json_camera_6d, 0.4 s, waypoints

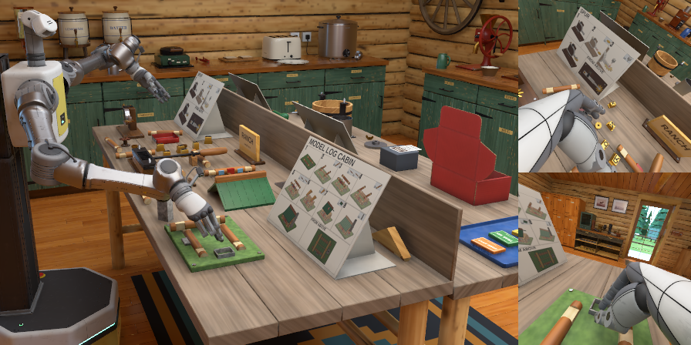R -113 176 1578, 48 85 23, 36 6 -93, 0, tips 17 40 135, 17 60 136, 7 47 80, -11 43 71. L -422 -342 2470, 65 73 -21, -18 -13 -98, 104, tips 9 10 133, 25 -112 135, 6 -113 135, -11 -113 131. Base. Camera 729, 0 -95 -32
{"right": {"position": [-0.113, 0.176, 1.578], "rotation": [0.803, -0.529, 0.276, 0.357, 0.056, -0.932], "gripper": 0.000, "thumb": [0.017, 0.040, 0.135], "index": [0.017, 0.060, 0.136], "middle": [0.007, 0.047, 0.080], "ring": [-0.011, 0.043, 0.071]}, "left": {"position": [-0.422, -0.342, 2.470], "rotation": [0.740, -0.671, -0.048, -0.179, -0.127, -0.976], "gripper": 0.104, "thumb": [0.009, 0.010, 0.133], "index": [0.025, -0.112, 0.135], "middle": [0.006, -0.113, 0.135], "ring": [-0.011, -0.113, 0.131]}, "base": [0.000, 0.000, 0.000]}

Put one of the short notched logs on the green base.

{"right": {"position": [-0.116, 0.162, 1.579], "rotation": [0.803, -0.530, 0.271, 0.358, 0.066, -0.932], "gripper": 0.009, "thumb": [0.015, 0.031, 0.135], "index": [0.016, 0.070, 0.136], "middle": [0.007, 0.047, 0.080], "ring": [-0.011, 0.043, 0.071]}, "left": {"position": [-0.422, -0.342, 2.470], "rotation": [0.739, -0.672, -0.048, -0.179, -0.128, -0.976], "gripper": 0.104, "thumb": [0.009, 0.010, 0.133], "index": [0.025, -0.112, 0.135], "middle": [0.006, -0.113, 0.135], "ring": [-0.011, -0.113, 0.131]}, "base": [0.000, 0.000, 0.000]}
